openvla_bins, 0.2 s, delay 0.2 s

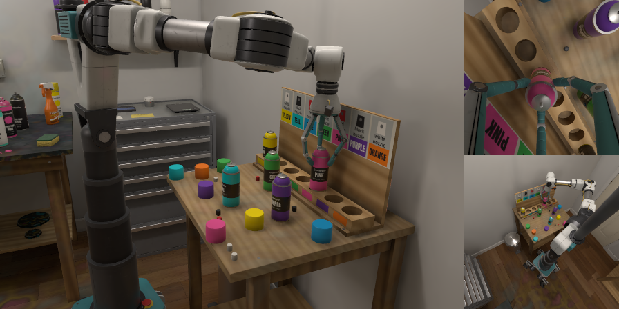R 264 18 1096, -1 94 33, -80 -21 57, 46, tips 0 -29 199, 24 14 199, -27 15 199. Base. Camera 1364, 1 -94 -33

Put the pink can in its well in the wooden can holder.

129 134 131 128 129 127 45 128 128 128 128 128 128 128 128 128 128 128 128
